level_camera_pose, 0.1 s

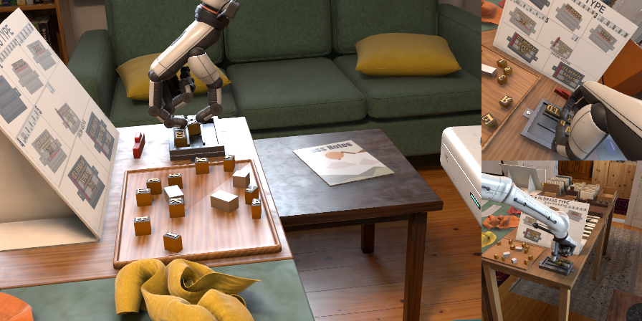R -116 438 1167, 15 98 -10, -99 15 -7, 6, tips 24 45 155, 26 82 157, 9 64 89, -14 61 79, -31 60 72. Camera 474, -2 40 91, 100 5 0
R471610542515598490401515493006t500500500i500500500m500500500r500500500l500500500

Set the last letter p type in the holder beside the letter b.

R471610542504599489400503493000t501508497i501492496l501500500
